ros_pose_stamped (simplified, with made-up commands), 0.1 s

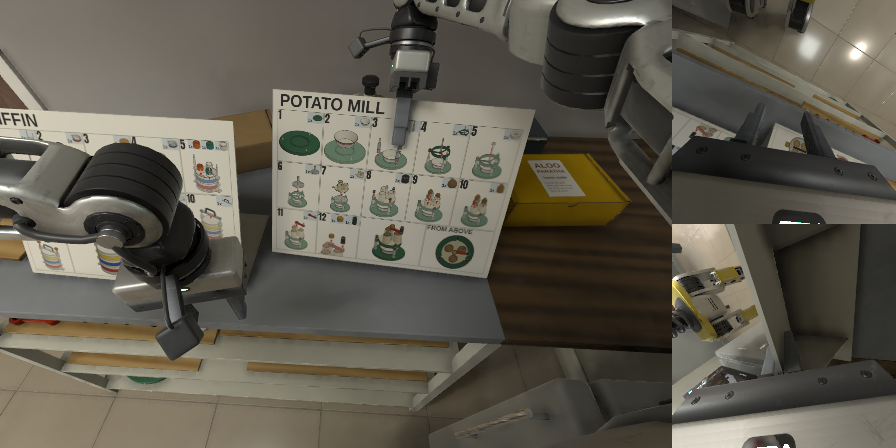R 527 -193 219, -47 16 -87, 82 -26 -50, 3. L 300 109 147, 0 0 -100, 0 100 0, 50. Base. Head -10 50. Camera 117 -14 514, 63 -11 -77, -17 -98 0
right_pose: {position: {x: 0.5271, y: -0.1930, z: 0.2190}, orientation: {x: -0.780, y: -0.569, z: 0.151, w: 0.210}}
right_gripper: {position: 0.0029}
left_pose: {position: {x: 0.3001, y: 0.1094, z: 0.1473}, orientation: {x: 0.000, y: 1.000, z: 0.000, w: 0.000}}
left_gripper: {position: 0.0503}
base: {forward: 0.0000, left: 0.0000, turn_left: 0.000}
head: {pan: -0.176, tilt: 0.874}

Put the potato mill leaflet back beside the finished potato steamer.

right_pose: {position: {x: 0.5294, y: -0.1951, z: 0.2139}, orientation: {x: -0.780, y: -0.568, z: 0.156, w: 0.214}}
right_gripper: {position: 0.0000}
left_pose: {position: {x: 0.2995, y: 0.1095, z: 0.1475}, orientation: {x: 0.000, y: 1.000, z: 0.000, w: 0.000}}
